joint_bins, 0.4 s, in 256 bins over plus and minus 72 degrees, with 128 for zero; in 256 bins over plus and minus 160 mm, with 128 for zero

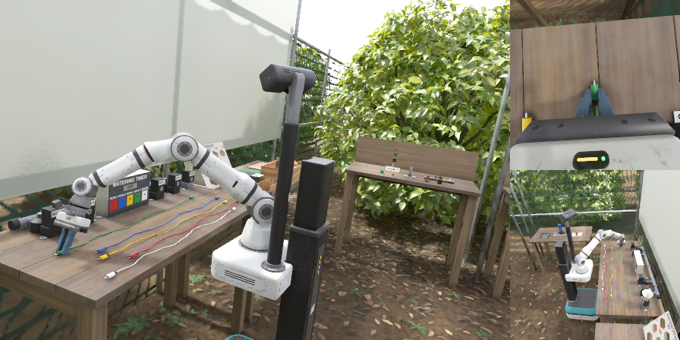R joints -42 50 72 28 45 -70, 543 540 15, -3 42 -91, 100 8 0, 12. Torso joints 438. Base. Camera -535 1355 620, 42 -88 -21, -89 -45 11

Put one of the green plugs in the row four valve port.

128 124 129 127 130 131 0 128 128 128 128
